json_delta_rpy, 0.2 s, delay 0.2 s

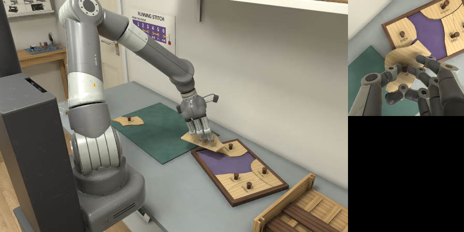R 542 42 97, 23 -24 -94, -74 -67 -1, 12, tips 0 -22 176, 30 33 178, 0 13 174, -30 -25 119. Camera -224 -632 733, 59 65 -48, 74 -67 -1

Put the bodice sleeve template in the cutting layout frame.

{"arm": {"position": {"x": -6.5, "y": -25.7, "z": -7.4}, "rotation": {"roll": -0.2, "pitch": 0.3, "yaw": -10.6}, "grip": 0.00}}
